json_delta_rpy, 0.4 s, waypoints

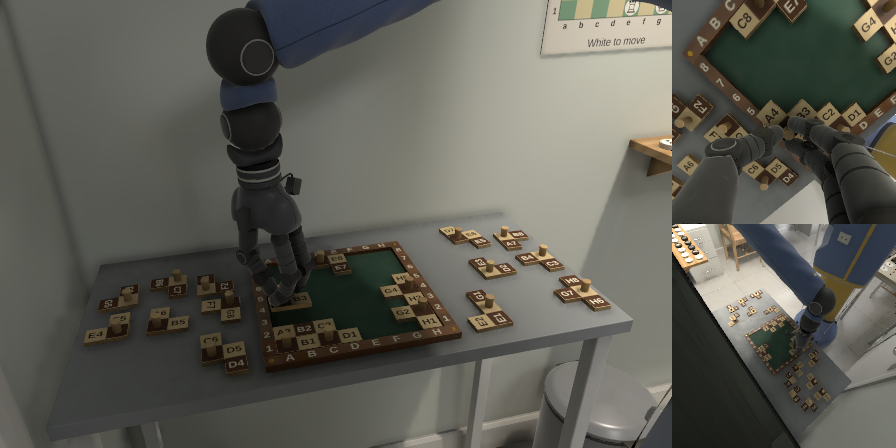R 710 14 69, 0 -5 -100, -93 -37 2, 2, tips 0 -12 177, 15 14 178, -15 11 178. Camera 96 300 514, 75 -49 -45, -56 -83 -2

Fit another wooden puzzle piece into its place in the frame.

{"arm": {"position": {"x": -6.0, "y": 0.4, "z": -16.8}, "rotation": {"roll": 0.0, "pitch": 0.9, "yaw": -2.7}, "grip": 0.00, "thumb": {"thumb_x": 0.0, "thumb_y": 2.5, "thumb_z": -1.1}, "index": {"index_x": 0.0, "index_y": -2.4, "index_z": -0.1}, "middle": {"middle_x": 0.0, "middle_y": -1.9, "middle_z": 0.0}}}
